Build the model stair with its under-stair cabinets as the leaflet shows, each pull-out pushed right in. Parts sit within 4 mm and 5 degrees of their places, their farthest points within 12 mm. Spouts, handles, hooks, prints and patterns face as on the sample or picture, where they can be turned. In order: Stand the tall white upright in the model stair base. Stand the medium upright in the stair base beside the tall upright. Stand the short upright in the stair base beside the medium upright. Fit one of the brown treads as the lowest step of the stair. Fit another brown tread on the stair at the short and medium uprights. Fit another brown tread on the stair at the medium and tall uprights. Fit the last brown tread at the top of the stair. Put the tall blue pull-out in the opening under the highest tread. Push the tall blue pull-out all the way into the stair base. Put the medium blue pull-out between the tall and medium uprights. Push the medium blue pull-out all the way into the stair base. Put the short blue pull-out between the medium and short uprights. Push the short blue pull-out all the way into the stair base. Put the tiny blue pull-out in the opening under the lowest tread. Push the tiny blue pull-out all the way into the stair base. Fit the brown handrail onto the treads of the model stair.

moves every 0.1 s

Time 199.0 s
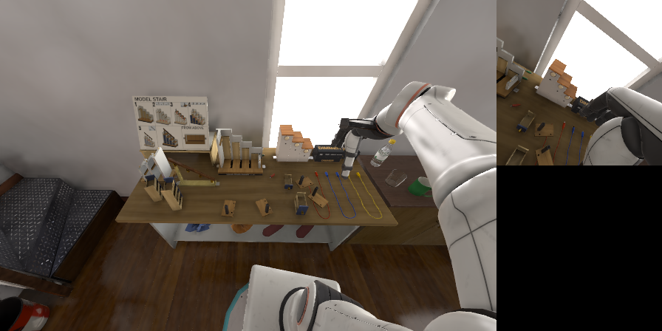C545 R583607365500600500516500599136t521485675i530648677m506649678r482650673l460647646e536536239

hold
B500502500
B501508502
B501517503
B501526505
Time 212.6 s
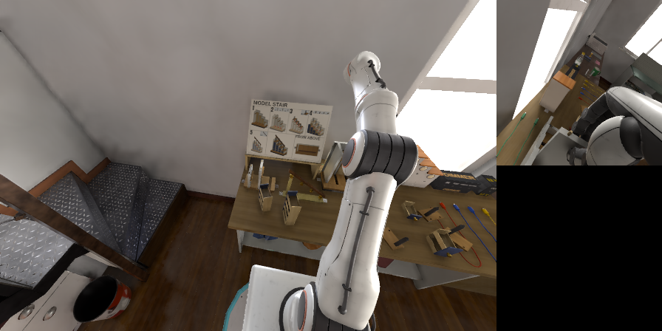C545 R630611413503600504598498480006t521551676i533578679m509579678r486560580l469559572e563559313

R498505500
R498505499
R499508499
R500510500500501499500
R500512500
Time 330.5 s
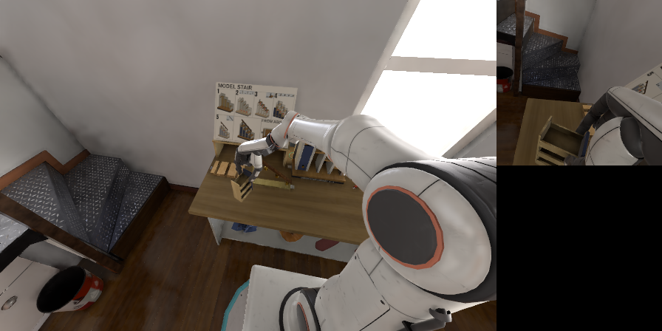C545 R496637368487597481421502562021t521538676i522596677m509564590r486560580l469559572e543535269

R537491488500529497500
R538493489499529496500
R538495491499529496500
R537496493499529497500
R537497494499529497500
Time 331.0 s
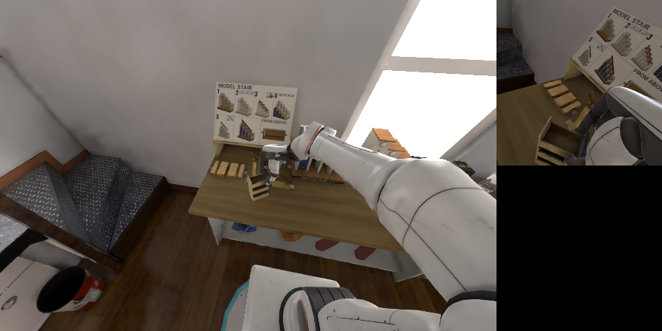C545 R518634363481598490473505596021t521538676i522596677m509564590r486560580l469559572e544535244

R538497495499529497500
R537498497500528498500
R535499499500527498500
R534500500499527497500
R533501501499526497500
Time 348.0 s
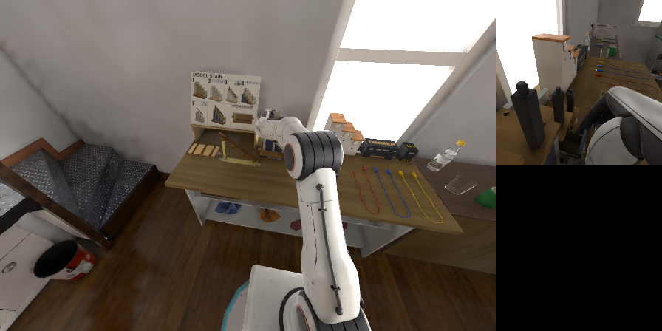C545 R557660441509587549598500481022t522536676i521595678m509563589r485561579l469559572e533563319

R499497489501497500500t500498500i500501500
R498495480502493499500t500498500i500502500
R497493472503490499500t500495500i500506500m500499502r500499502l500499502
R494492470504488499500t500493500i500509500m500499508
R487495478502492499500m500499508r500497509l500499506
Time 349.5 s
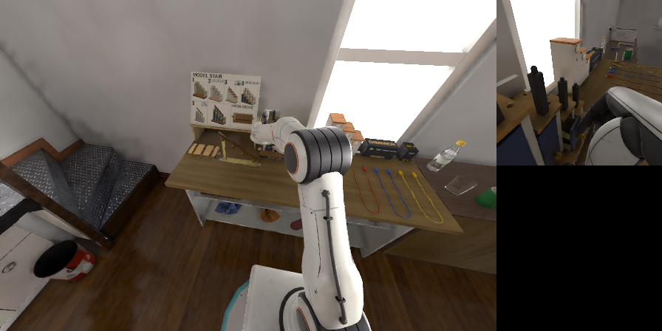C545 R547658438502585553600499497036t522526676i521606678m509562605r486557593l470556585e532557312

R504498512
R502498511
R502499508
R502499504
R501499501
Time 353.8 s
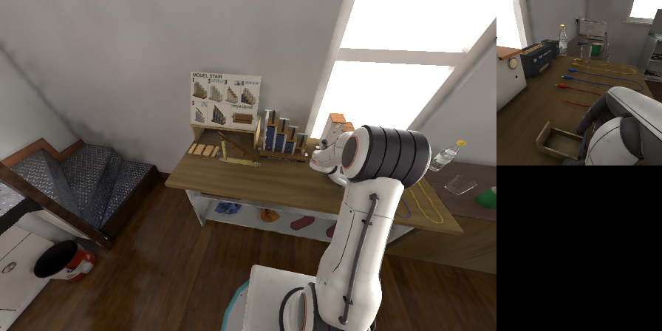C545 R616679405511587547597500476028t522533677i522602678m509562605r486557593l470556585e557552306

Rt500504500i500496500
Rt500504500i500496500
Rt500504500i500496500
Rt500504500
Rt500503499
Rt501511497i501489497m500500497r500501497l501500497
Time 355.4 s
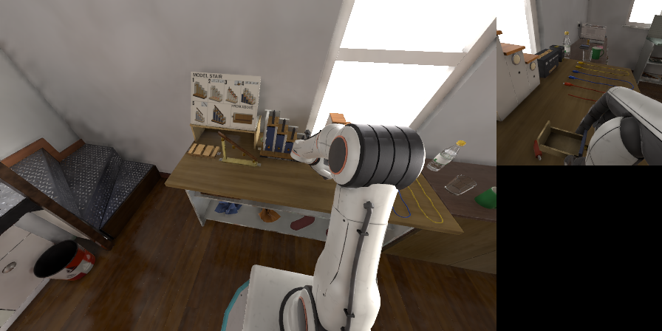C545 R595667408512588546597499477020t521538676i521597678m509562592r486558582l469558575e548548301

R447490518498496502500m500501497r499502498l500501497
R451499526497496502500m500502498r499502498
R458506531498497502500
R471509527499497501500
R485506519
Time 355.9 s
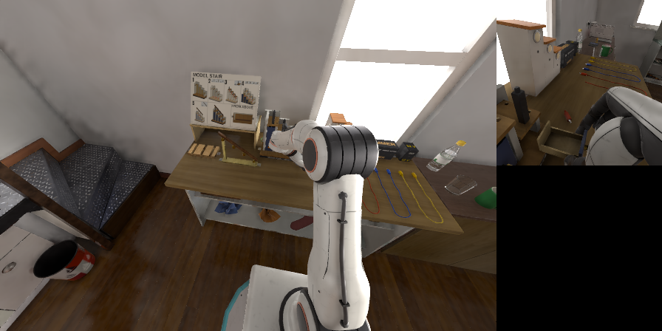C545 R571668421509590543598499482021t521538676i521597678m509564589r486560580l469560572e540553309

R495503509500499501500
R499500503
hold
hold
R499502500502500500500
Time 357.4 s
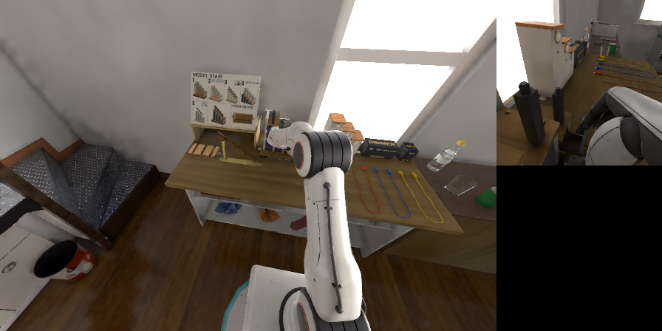C545 R571671438509587548598500481021t521538676i521597678m509564589r486560579l469560572e539564320

hold
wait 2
R500498499t501510498i502489498
Rt501500500i500499500
R500498498t500499500i500501500
R500498496500499500500t500498500i500501500
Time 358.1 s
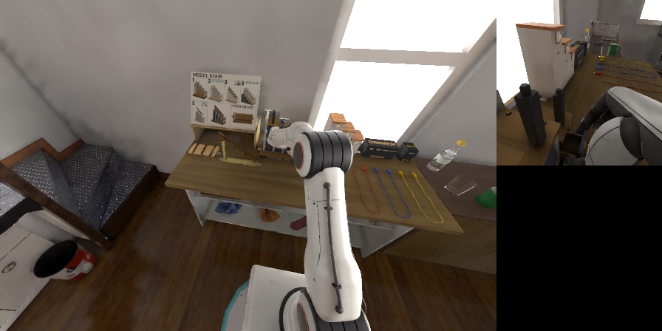C545 R571670438509587549598500481023t522536677i521598678m509564589r486560579l469560572e539563320

R499498488501496500500i500502500
R499497479503494499500t500498500i500502500
R498497469504490499500t500491500i500508500m500498506r500500504l501498505
R494497465504488499500m500497510r500498505l500498504
R487498469502492499500i500505500m499498512r500496506l501497508
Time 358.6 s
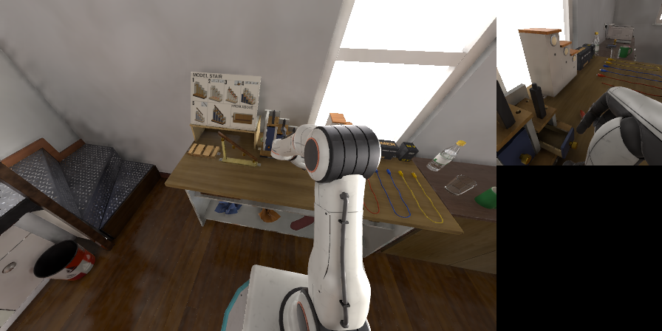C545 R568669425502584555600499497035t521528676i521606678m509562596r486559584l469558576e540553309

R479500481i500501500m499500509r500498507l500499505
R477501494m500500506l501500505
R480500503m500500503r500500506l501500502
R489499509m500500503r500500503l501500502
R498499511r500500503l500500502
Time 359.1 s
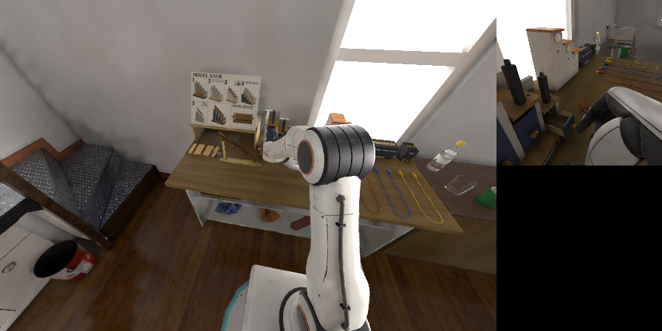C545 R560670425503584554600499497036t522527676i521607678m509562605r486557592l469556582e536552307

R502499514r500500502l500500502
R504498515
R504499515l501499501
R504498516l501499501
R504499514
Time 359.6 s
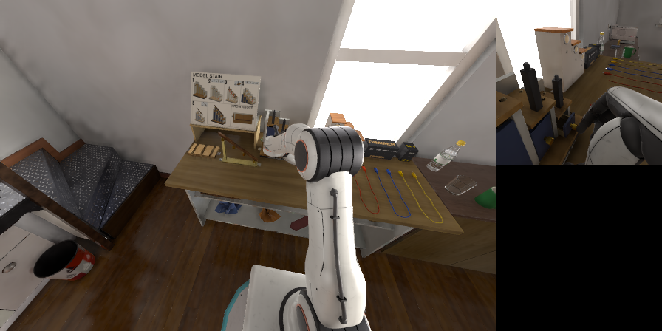C545 R561669433502584554600499498036t522527676i521607678m509562605r486557594l470556584e537556312

R504499513
R503499510
R502498508
R501498504
R501499501
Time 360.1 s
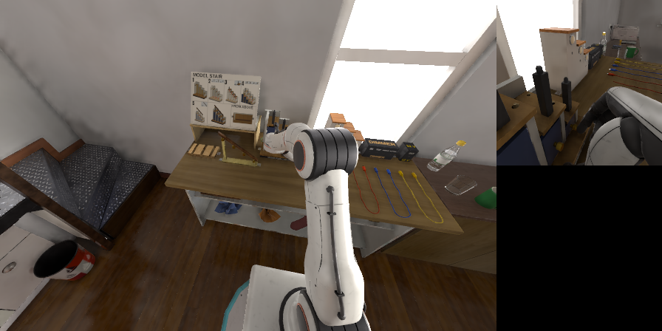C545 R562669438502584554600499497036t522527676i521606678m509562605r486557594l470556584e537559315

hold
hold
R498497493t500505500i501494500
R494494486499497500500i501490500
R480485483496490500500t500505500i500495500
R466476484493482500500t500504500i500495500
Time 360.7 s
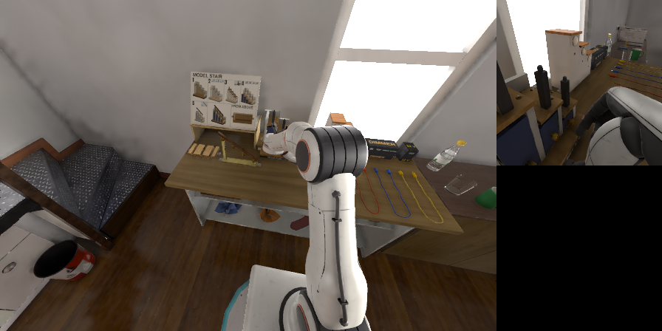C545 R555665432497586551600499508028t522532677i522599678m509562605r486557594l470556584e537554310

R458472485490477499500t500504500
R456474485489474498500
R453476492489472497500t500501500
R452479500489472496500t500508498i500491498m500500498r500501498l500500498
R452480507489472495500t500501500i500499500m500501500r500501500l501500500
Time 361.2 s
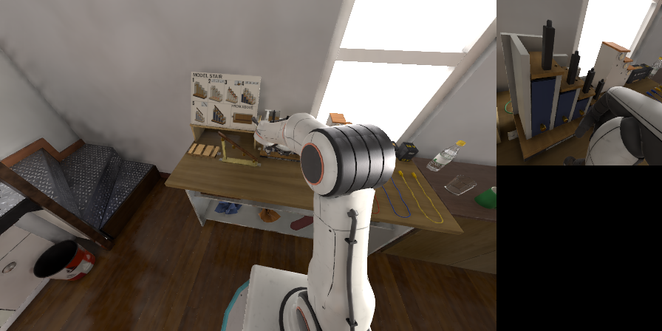C545 R530653428484595528584498554018t522538676i522593677m509562604r486557593l470556584e535546298

R451481508490472495500t500508499i500493499m500500498r500500498l500500499
R451481509491472494500t500498501i499504501m500500501r500500501l500500501
R451481509492472493500m500500501l500500501
R448480509493472492500
R446479509494472492500
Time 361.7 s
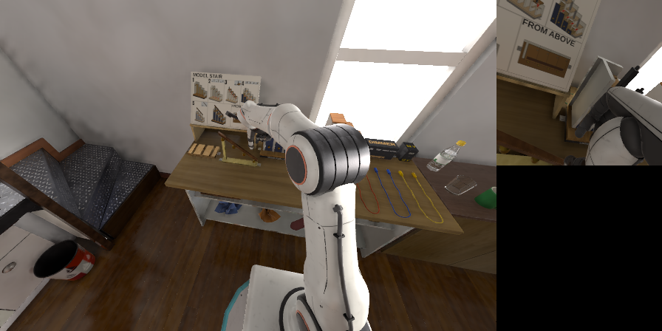C545 R503643431491599505547499589020t521537676i522596678m509562605r486557594l470556585e530549301

R444480509496473492500
R447482508497476493500
R462488505498484496500
R480495502499492499500
R494499500500497500500
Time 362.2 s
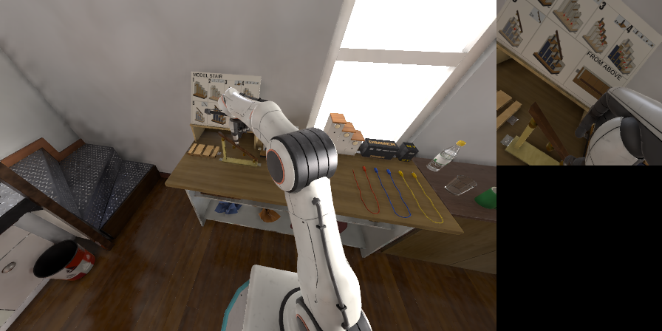C545 R484638434501600499518501598021t522537676i522596678m509562605r486557594l470556585e523554306

hold
hold
hold
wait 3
R502498499
hold
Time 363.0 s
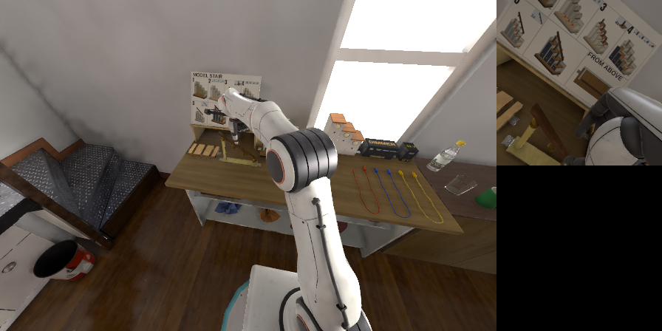C545 R483638434500600500517500598021t522537676i522596678m509562605r486557594l470556585e523554306

hold
hold
R502507500500498500500t500505500i500495500
R503516502499497500500
R502523502i500495500
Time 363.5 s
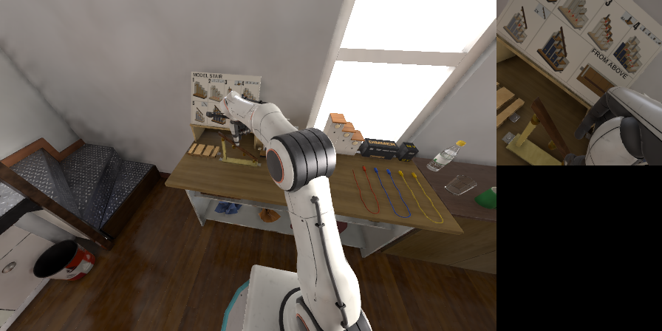C545 R484643435500600498515502599014t522541676i522592678m509562605r486557594l470556585e523555307

R501524501t500504500i500494500
R501522499500500501500
R501517499t499503500i500494500
R501509499t499504500i500494500
R501501499i501494500
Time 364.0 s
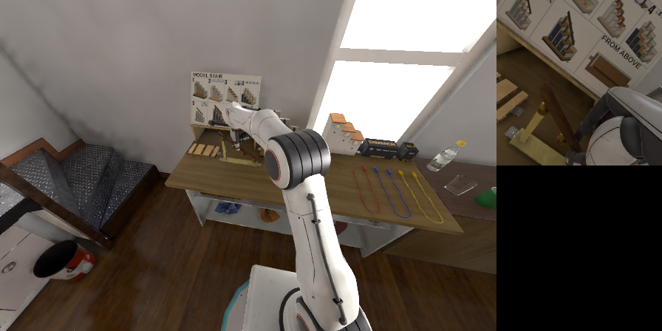C545 R484652435500600498515502599005t521546676i522584679m509562605r486557594l470556585e522557310

Rt500504500i501494500
Rt500504500i501494500
Rt500501500i500494500
Rt501504499i501495498
Rt501511497i502490496m500500496r500500496l501500497
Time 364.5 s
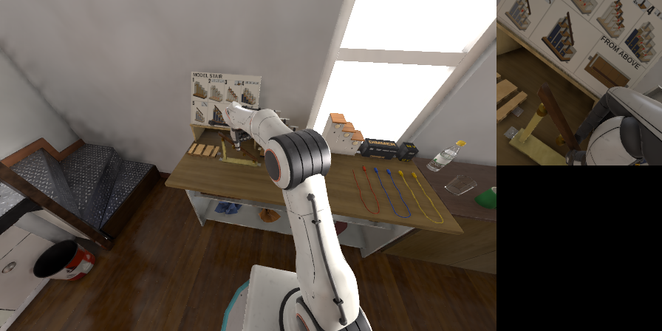C545 R484652435500600498515502599002t521547677i523579679m509562605r486557594l470556585e522557310

Rt502518494i503485493l501501496
Rt502518494i503484494m500500495r500500496
Rt502518495i503483494m500500495r500500496l501501496
R501496499r500500496
R501489499i502482493m500500496r500501496l501501497
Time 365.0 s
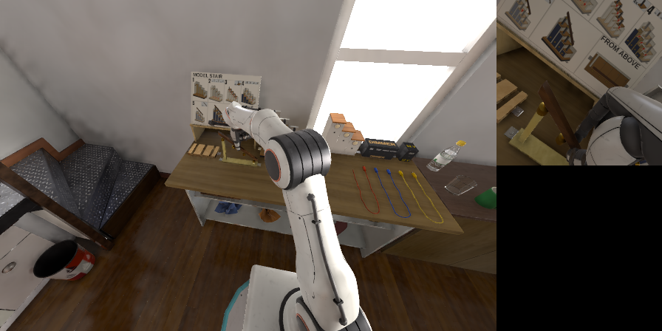C545 R484651435500600498515502599000t522550676i524580679m509562598r486557587l470557578e522557310

R502482497m500500496r500501496l500501497
R507479486
R515481473m500500496r499501496l500501497
R527478465m500500496r499501496l500501497
R537474463500500500500
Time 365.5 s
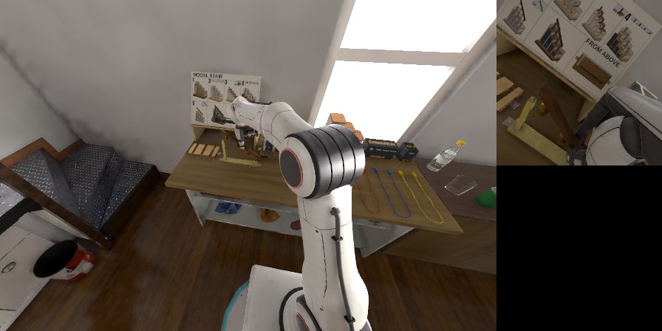C545 R493640424499600499515501599000t521550677i523579678m509563592r486559581l469559574e527548299

R544470470500500500500m500501497r500502498l500501498
R549468480
R550466493
R551465503499501500500i503482494m500501499r499502499
R550466512
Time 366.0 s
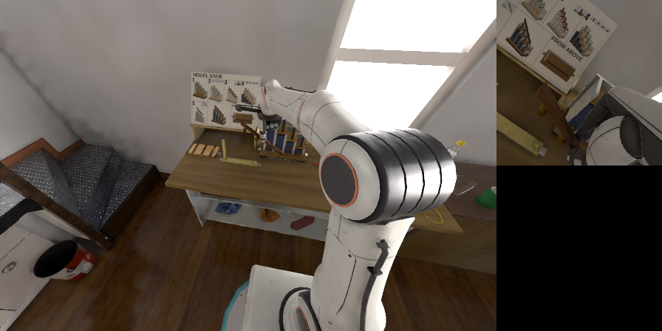C545 R518623419499600500516501599001t521550677i523579678m509564590r486561580l469560572e538540285

R549466519500500499500
R547469526
R545473531501501499500
R543478535
R541482538
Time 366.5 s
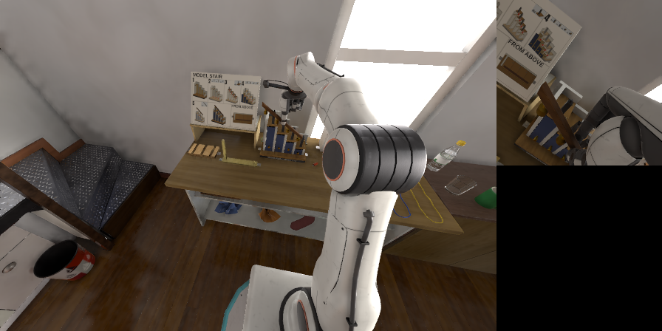C545 R543609436499600500516501599001t521550677i523579679m509564589r485561579l469560572e543545297

R536491540
R531500537
R519507525
R508508512
R501504503
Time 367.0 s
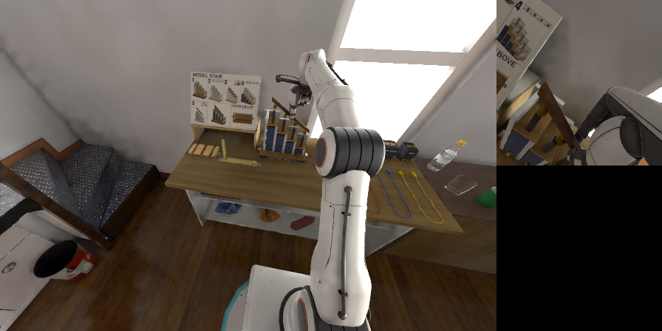C546 R553612450499600499516501599001t521550677i523579679m509564589r485561579l469560572e548557314

R500500500
R500498499
hold
hold
R501500501503503500500
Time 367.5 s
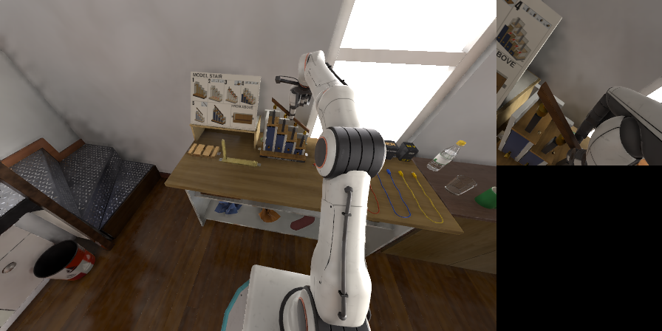C545 R553612451500600500516500599001t521550677i523579679m509564589r485561579l469560572e547557313

R502501503505505500500
R501502502
R500503500
R500504499
R500504499
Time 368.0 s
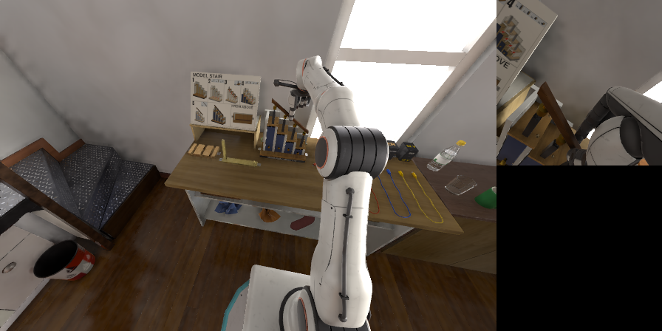C545 R554614452500600504521496598001t521550677i523579679m509564589r485561579l469560572e547556312

R501503499
R501503499
R501502499
R500502498
R500502498
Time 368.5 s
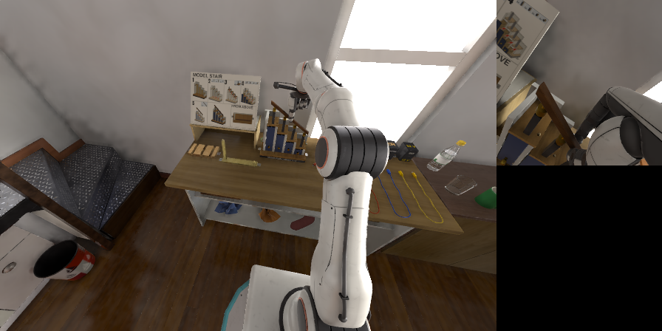C545 R554616452500600505521496598001t521550677i523579679m509564589r485561579l469560572e547555312

R501502499
R501501499
hold
hold
R501500499t503521493i504479492
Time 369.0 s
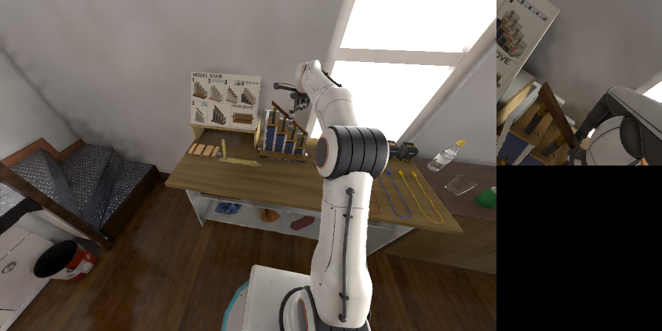C545 R554617452500600505521496598001t521550677i523579679m509564589r485561579l469560572e547555312

R501502499t504530488i505470486
R500504499t504531488i505469486
R500506499t504532488i504467485
R499508499t503530488i502466484
R500510499
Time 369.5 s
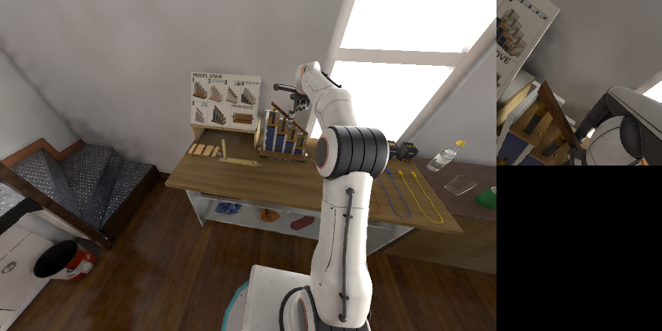C545 R554618453500600505521495598000t521551676i524579679m509564589r485561579l469560572e547556312

R500510499
hold
Rt506531488i505467485
hold
Rt504523492i503474490
R501505499500500501500t502508498i502491497
R501500499t501500500i501500500
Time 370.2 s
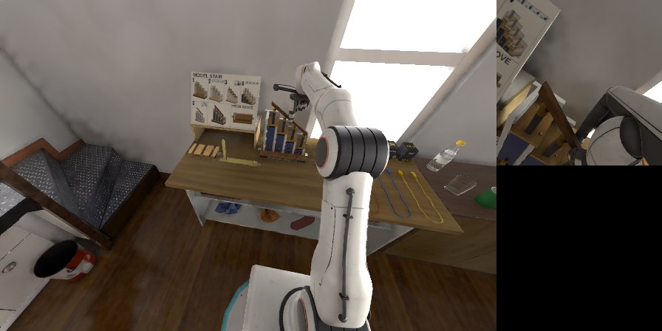C545 R553618453500600505521495598000t520551676i523580679m509564589r485561579l469560572e547555312

R501500499t500499500i501501500
Rt501499500i501502500
R500499499t500499500i500502500
Rt500495499i499507499m500499502r500499502l500499502
R500496499t501488500i498513499m500501505r500500505l500500504
